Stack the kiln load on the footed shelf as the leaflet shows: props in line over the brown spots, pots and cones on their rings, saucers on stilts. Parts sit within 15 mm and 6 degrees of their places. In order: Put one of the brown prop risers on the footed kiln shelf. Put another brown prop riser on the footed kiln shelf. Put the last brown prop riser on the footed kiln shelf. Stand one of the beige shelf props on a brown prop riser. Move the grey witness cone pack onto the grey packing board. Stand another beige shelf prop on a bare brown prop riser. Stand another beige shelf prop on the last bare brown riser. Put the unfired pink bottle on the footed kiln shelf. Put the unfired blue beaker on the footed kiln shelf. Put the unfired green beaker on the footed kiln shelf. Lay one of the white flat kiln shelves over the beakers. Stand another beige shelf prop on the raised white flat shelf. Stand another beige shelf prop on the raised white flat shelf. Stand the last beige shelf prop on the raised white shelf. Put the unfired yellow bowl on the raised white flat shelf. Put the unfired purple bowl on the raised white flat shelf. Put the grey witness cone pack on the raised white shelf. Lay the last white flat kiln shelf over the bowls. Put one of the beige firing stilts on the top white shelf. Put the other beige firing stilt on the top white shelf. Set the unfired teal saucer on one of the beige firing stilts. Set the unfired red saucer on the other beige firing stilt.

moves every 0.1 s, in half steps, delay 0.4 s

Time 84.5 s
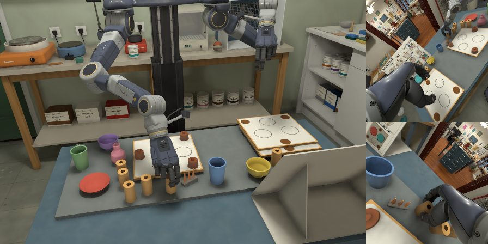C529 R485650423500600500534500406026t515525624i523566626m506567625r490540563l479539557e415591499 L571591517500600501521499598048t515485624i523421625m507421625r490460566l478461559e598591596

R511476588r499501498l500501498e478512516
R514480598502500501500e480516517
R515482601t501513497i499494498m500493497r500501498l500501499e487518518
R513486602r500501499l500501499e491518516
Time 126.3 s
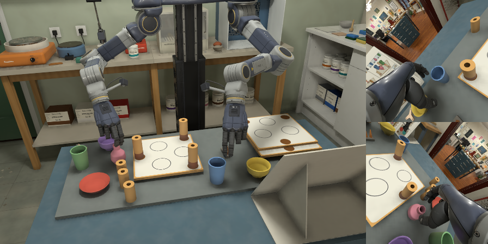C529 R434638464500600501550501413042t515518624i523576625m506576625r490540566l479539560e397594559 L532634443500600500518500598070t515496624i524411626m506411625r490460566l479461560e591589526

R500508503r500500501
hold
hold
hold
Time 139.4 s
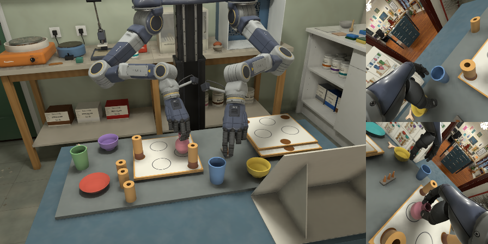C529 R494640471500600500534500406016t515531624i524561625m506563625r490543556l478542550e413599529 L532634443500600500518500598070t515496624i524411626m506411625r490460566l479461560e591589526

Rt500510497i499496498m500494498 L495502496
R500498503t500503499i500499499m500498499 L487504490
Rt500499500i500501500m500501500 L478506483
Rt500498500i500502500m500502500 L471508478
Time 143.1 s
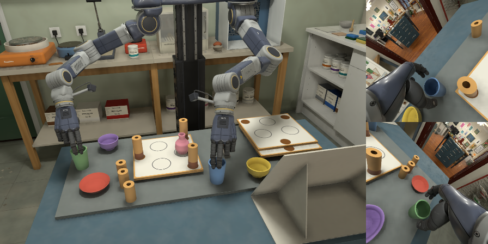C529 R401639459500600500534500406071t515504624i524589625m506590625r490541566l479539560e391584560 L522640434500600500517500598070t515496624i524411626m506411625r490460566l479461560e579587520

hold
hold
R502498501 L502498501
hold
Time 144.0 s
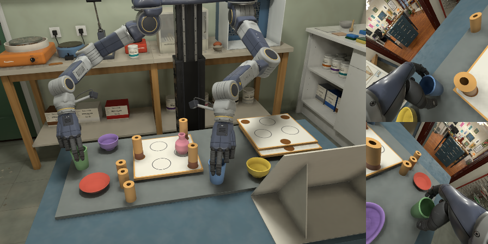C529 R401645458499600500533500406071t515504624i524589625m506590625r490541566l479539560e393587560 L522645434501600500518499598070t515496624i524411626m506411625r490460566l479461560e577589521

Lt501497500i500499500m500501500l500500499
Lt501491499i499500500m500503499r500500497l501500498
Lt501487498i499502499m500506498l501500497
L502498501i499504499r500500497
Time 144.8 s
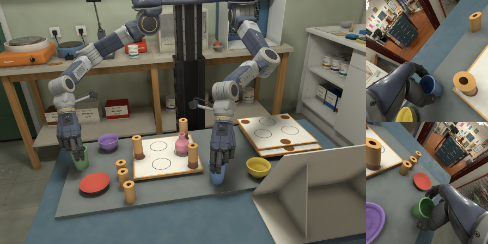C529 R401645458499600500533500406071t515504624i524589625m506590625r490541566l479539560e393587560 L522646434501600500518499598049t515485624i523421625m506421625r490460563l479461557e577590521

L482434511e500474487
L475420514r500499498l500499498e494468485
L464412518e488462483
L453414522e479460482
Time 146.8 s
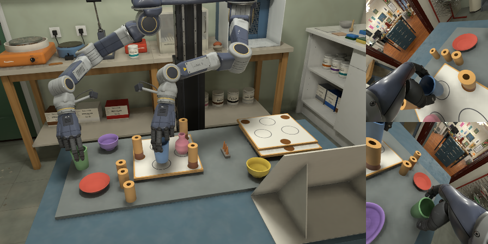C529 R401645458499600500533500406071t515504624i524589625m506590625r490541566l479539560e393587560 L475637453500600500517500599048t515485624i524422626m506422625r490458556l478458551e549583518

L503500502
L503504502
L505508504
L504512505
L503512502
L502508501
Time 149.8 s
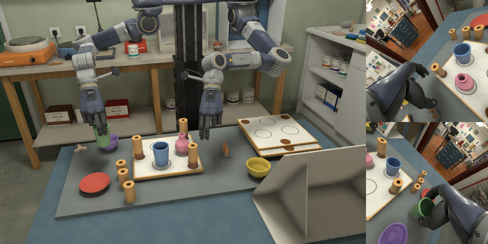C529 R425625467500600500533500406048t514514624i524576625m507577625r490541557l479541553e389579564 L517631464499600500517500599069t515495624i524411626m506411626r490459566l478460559e589591526

R577494527e504500468 L539508512
R574516525e508514466 L524504508
R569540524501500498500e513530470 L514502505
R565556523e518542473
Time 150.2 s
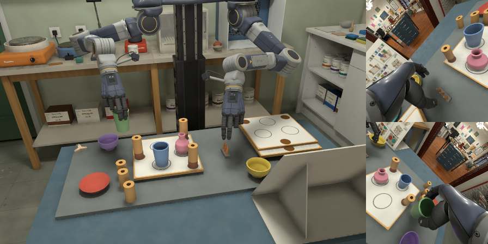C529 R443615473499600500534500406048t514514624i524576625m507577625r490542556l478541551e388573561 L536634468499600500517500599069t515495624i524411626m506411626r490460566l479461559e604596538

R559564521e521548478
R550566520e524550485
R538556516e522542491
R529542512
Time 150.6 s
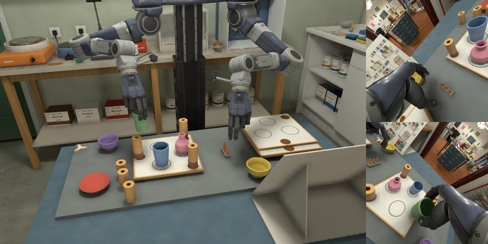C529 R458621478500600500534500406048t514514624i524576625m507577625r490542556l478541551e389576555 L540635469499600500517500599069t515495624i524411626m506411626r490460566l479461559e608597542

R518528509
R511518506
hold
hold
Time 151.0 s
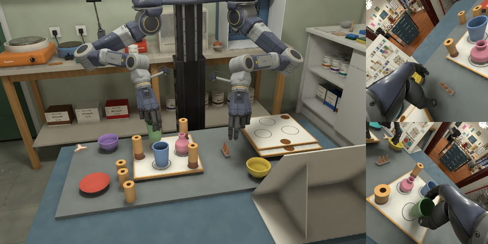C529 R468634481500600500534500406048t514514625i524576625m507577625r490542556l478541551e394586552 L540635469500600500517500599069t515495624i524411626m506411626r490460566l479461559e608597542

R500498503
hold
hold
R500502503
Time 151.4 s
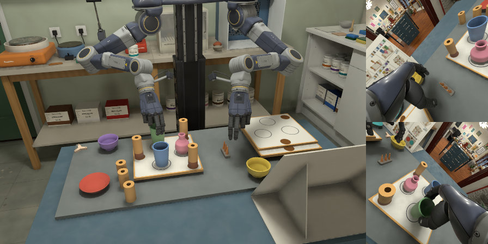C529 R470638482500600500534500406048t514514625i524576625m507577625r490542556l478541551e396590552 L540635469500600500517500599069t515495624i524411626m506411626r490460566l479461559e608597542

R500506500
R500510500
R500514503
R499512502
R499508502
hold
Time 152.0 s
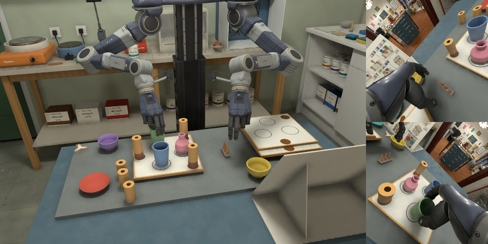C529 R470639482500600500534500406048t514514625i524576625m507577625r490542556l478541551e396590552 L540635469500600500517500599069t515495624i524411626m506411626r490460566l479461559e608597542

hold
Rt501511499i500495500m499495500 L504498505500498500500
R502498501t500504500i500498500m500498500 L509498512500494500500
Rt500499500i500501500m500501500 L516500519500490500500
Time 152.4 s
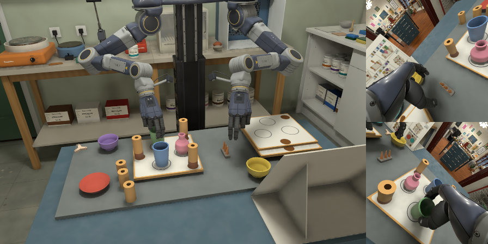C529 R470642482500600500534500406048t514514624i524576625m507577625r490542556l478541551e397591553 L540635469500600500517500599069t515495624i524411626m506411626r490460566l479461559e608597542

R500496503t500498500i500502500m501502500 L521500526500484500500
R500490503t500497500i500503500m500503500 L528498536500478500500
R502484501t500496500i500504500m500504500 L534498541500474500500
R506474502t500492500i500510500m500509500r500500503l500500503 L535500544500472500500
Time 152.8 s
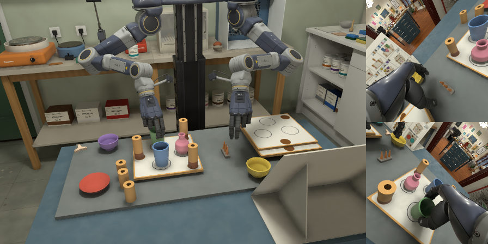C529 R470641482500600500534500406049t514513625i524577625m506578625r490542556l478541551e397591553 L541635471500600500514500599069t515495624i524411626m506411626r490460566l479461559e608597543

R513464500t501494500r500499504l500499503 L535500544500474500500
R522460497t501497500r500498507l501498506 L531500536500478500500e508510526
R529460494r500499504 L524500528501482498500
R532470494r500500503l500500503 L517500520501488498500
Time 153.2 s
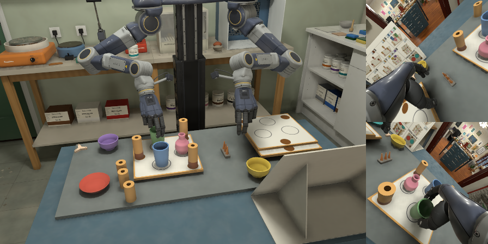C529 R470639482500600500534500406057t514509625i524581625m506582625r490542556l478541551e396591552 L548635478499600500497500600069t515495624i524411626m506411626r490460566l479461559e610601549

R531480496r500500502l500500502 L509500514500492500500
R524490498r500500502l500500502e511496468 L504500508
R516496499r500500502 L502498504
Rr500500502
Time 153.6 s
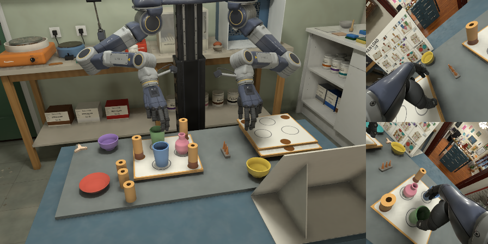C529 R475631481500600500534500406069t515504625i524588625m507588625r490541563l479539557e397589546 L554635485499600500481500598069t515495624i524411626m506411626r490460566l479461559e611604555

Rr500499501
hold
hold
R502500501
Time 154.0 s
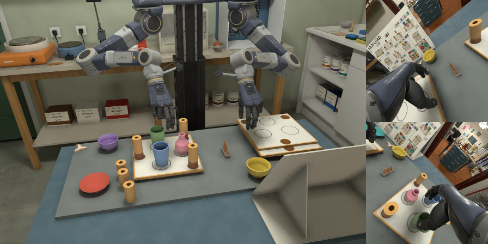C529 R480629480500600500534500406069t515504625i524588625m507588625r490541565l478539559e400589539 L554635486499600500478500598069t515495624i524411626m506411626r490460566l479461559e611605557

hold
L499500502
R500498503
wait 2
B499501500
B496509500
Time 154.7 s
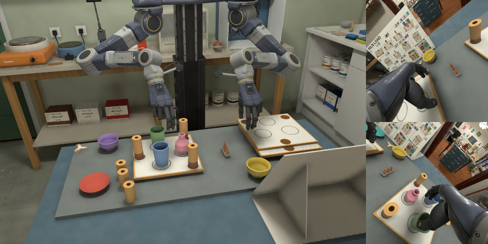C529 R480629480500600500534500406069t515504625i524588625m507588625r490540566l479539559e400589539 L554635486499600500478500598069t515495624i524411626m506411626r490460566l479461559e611605557

L500498503 B490522499
B484532499
B483534500
B487526500
B494512499
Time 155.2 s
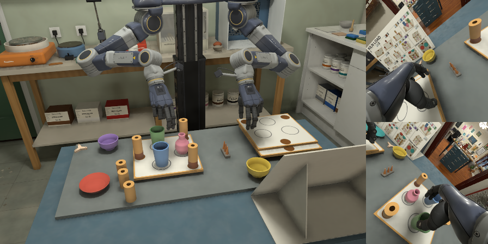C529 R480629480501600501534500406069t515504625i524588625m507588625r490540566l479539559e401589540 L555636487500600500478500598069t515495624i524411626m506411626r490460566l479461559e613605558

R484506491500500500500
hold
hold
hold
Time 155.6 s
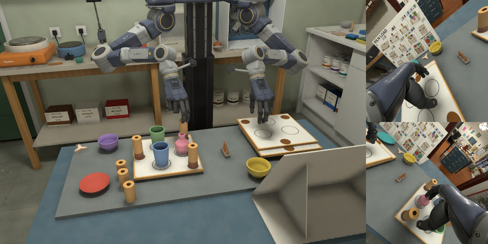C529 R494628491500600500534500406069t515504625i524588625m507588625r490540566l479540559e413589549 L569635497499600499479500598069t515495624i524411626m506411626r490460566l479461559e624605566

hold
hold
hold
hold
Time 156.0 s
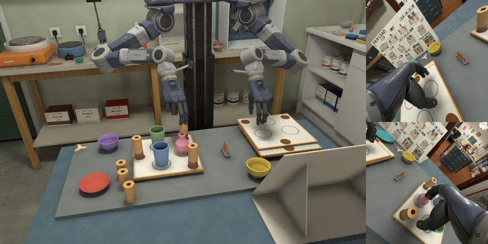C529 R491630488500600500534500406069t515504625i524588625m507588625r490540566l479540559e413589549 L566636495500600500479500598069t515495624i524411626m506411626r490460566l479461559e624605566

hold
hold
hold
hold
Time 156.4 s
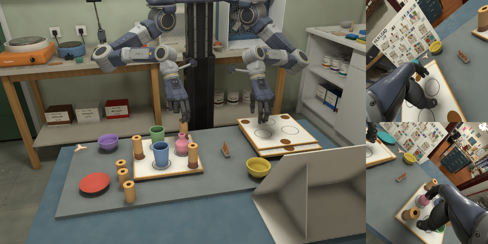C529 R493629490499600500534500406069t515504625i524588625m507588625r490540566l479540559e413589549 L568635496499600500479500598069t515495624i524411626m506411626r490460566l479461559e625605566

hold
hold
Rt500502500i500497500m500497500 Lt500496500i500503500m500503500
R502496501t500511500i500490500m500490500 L502496504t500489500i500511500m500511500
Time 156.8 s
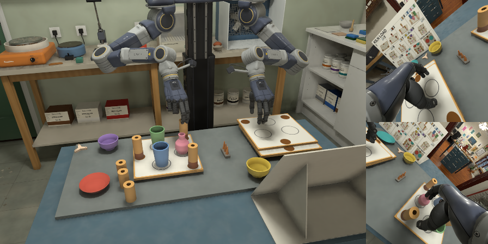C529 R493629490500600500534500406069t515504625i524588625m507588625r490540566l479540559e413589549 L567635496499600500479500598069t515495624i524411626m506411626r490460566l479461559e625605566

R510496500500498500500t500503500i500498500m500498500 L507498508500496500500t500495500i500501500m500502500
R522500497500494500500i500498500m500498500 L515502514500492500500i500501500m500502500
R540506490500490500500t500503500i500496500m500496500 L528508523500488500500t500501500i500501500m500501500
R558510483500486500500t500503500i500495500 L540510533500482500500t501495500i500506500m500505499r500500499
R575514476500482500500t500504500i500496500 L554514545500474500500t500497500i500502500m500503500r500501500e513514557
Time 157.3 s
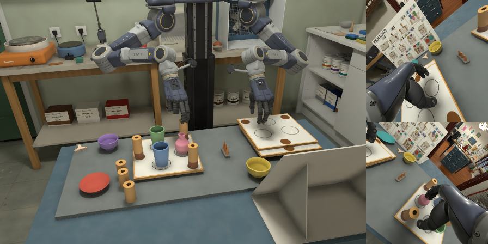C529 R493629489500600500534500406062t515508625i524585626m507585626r490540566l479540559e413589549 L567635496499600500479500598061t515491624i524415626m506415626r490460566l479461559e625605566

R590518473498480499500t500500499i500499500 L565518553500470500500i500501500e516512569
R599522471498478499500t500505499i499497499m500497499r500500499 L573520559500466500500t500493499i499503499m500504499r500500499l500500499e513510580
R600526470498476499500t500503500i500499500m499500500r500501500 L576520562501464498500t500498500i500501500m500501500r500499500l500500501e511506583
R600526470498476499500t500504500i500498500m500499500 L576520562501464498500t500494500i500504500m500504500r500499499l500500499e512498581
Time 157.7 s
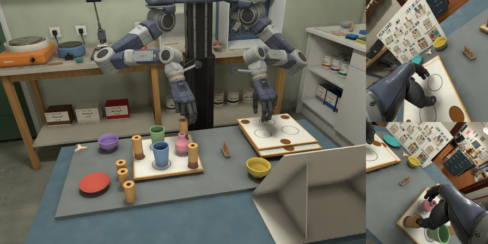C529 R501630487500600500541500409052t515512625i524579626m507579626r490540566l479540559e418589541 L573637501499600500470500595054t515488624i524419626m506419625r490460566l479461559e626607573

R598526469498476499500t500500501i500501500m500501500r500500501 L575520561501466498500t500502500i500501500m500499500r500500501l500500501
R600528467498476499500t500499500i500501500m500501500e581490448 L573520559501466498500
R600528467498476499500 L568518556503468500500i500499500
R596526469498476499500 L557514547502472501500
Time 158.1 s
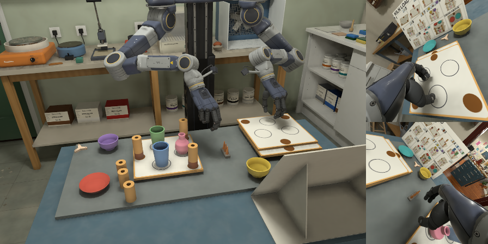C529 R522635480500600500555501417046t515515624i523577625m506577625r490540565l479540559e432590527 L588641513499600499447500585045t515482624i523421625m506422625r490460565l479461559e629609590

R592524471498478499500 L544512538500478500500
R576520475498482499500 L528508526501486498500e509486522
R560514480498484499500 L518504516501492498500e514484505
R541510486498490499500 L508502509e508490499
